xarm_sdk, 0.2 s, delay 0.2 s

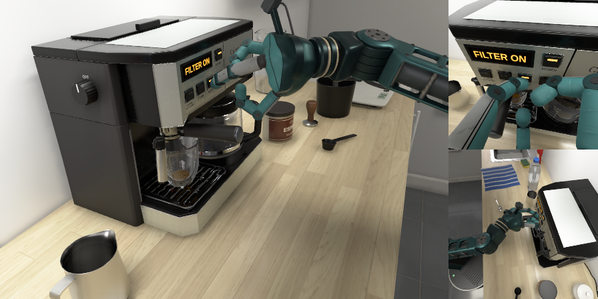R 450 465 1158, 55 78 -31, 62 -62 -48, 10, tips 0 0 152, 17 10 113, -17 10 113. Camera -82 612 1334, 84 -24 -48, -29 -95 -5
arm.set_servo_cartesian([449.5, 465.4, 1157.6, -122.8, -55.3, -7.0])
arm.set_gripper_position(56)
arm.move_thumb(0.0, 0.3, 152.4)
arm.move_index(16.9, 9.7, 112.8)
arm.move_middle(-17.1, 9.9, 112.5)

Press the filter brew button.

arm.set_servo_cartesian([453.8, 469.4, 1157.0, -122.9, -55.4, -7.0])
arm.set_gripper_position(60)
arm.move_thumb(0.0, -1.3, 153.7)
arm.move_index(17.2, 9.8, 113.6)
arm.move_middle(-16.8, 9.9, 112.5)
